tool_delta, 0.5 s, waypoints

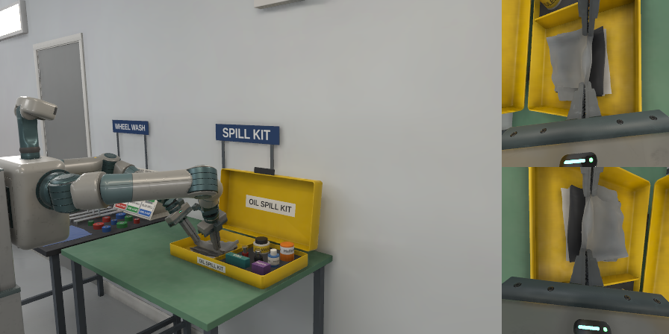R -159 637 1752, 7 90 44, 69 -36 62, 2. L -261 634 1846, 54 84 2, -50 34 -80, 3. Base. Camera 697, 0 16 99, 100 1 0

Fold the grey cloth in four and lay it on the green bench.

R496482508500500500498 L493518508500500500497 B501499500
